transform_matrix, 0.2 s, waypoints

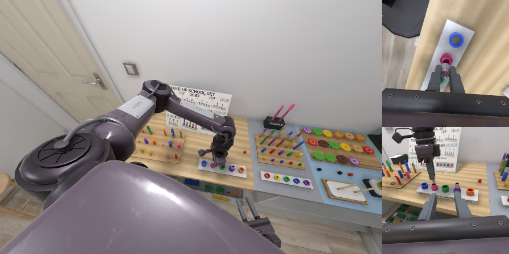R 302 -104 143, 71 67 -22, 69 -73 0, 33. L 417 83 92, -1 -1 -100, 76 65 -1, 15. Base. Head 34 53. Camera 117 40 770, 50 34 -80, 55 -83 0
right matrix: 0.163 0.687 0.708 0.302 0.151 -0.726 0.671 -0.104 0.975 -0.003 -0.222 0.143; gripper: 0.033
left matrix: -0.653 0.757 -0.010 0.417 0.757 0.653 -0.008 0.083 0.001 -0.013 -1.000 0.092; gripper: 0.015
base: 0.000 0.000 0.000
head: 0.587 0.921

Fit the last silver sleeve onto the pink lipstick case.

right matrix: 0.163 0.688 0.708 0.302 0.152 -0.726 0.671 -0.104 0.975 -0.002 -0.222 0.143
left matrix: -0.653 0.757 -0.010 0.415 0.757 0.653 -0.009 0.084 0.000 -0.013 -1.000 0.087; gripper: 0.000
